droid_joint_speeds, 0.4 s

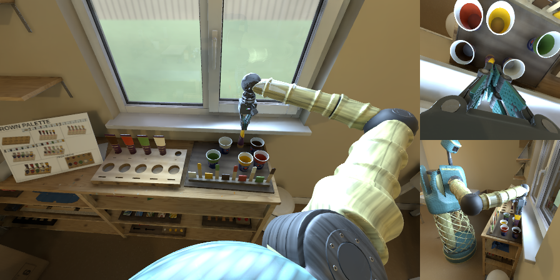R joints 111 90 71 110 90 92 -123, 569 -618 220, 0 0 -100, 60 80 0, 2. Torso joints 667. Base. Head -37 42. Camera 117 -56 742, 60 -44 -67, -60 -80 0

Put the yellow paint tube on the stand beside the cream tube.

[0.17, -0.23, 0.11, 0.01, 0.18, 0.22, 0.24, 1.00, 0.000, 0.000, 0.000, 0.000, 0.00, 0.00]
